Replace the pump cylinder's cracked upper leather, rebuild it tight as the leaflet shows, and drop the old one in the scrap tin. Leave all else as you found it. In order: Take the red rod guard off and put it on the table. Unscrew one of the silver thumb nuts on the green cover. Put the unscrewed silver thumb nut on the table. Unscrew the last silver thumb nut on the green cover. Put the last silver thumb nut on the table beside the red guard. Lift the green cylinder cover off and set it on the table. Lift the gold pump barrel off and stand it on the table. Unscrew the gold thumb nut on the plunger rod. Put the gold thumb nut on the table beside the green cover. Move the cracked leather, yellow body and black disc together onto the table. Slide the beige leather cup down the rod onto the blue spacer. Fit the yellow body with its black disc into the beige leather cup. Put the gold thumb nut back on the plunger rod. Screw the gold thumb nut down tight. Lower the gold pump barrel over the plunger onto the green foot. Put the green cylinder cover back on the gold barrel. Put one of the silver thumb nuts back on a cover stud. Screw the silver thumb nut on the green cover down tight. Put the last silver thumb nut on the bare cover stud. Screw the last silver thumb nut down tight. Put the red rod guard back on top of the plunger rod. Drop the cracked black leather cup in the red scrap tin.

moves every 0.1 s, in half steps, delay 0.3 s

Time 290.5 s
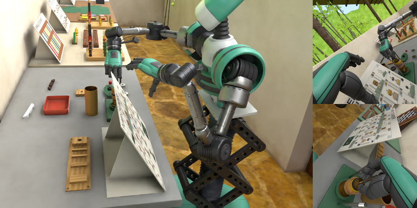C527 R466639568500600500513500401014t515532624i523561625m506561626r490540566l478539559e506601661 L496605496460580546553560440096t515512623i521394624m504394625r487393622l472396602e564654468

R500510503501582499500
R500510503501598499500
R500512503501598499500m500501501
R500512503501598499500
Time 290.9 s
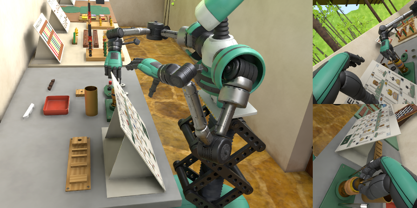C527 R466641568500600500492500400013t515532624i523561625m506561624r490540566l478539559e509600665 L496605496460580546553560440096t515512623i521394624m504394625r487393622l472396602e564654468

R502512504501600499500m500501502
R501512501501602499500e471490467
R501512501503604497500t500499500e456490445
R501506501501584499500e460492446
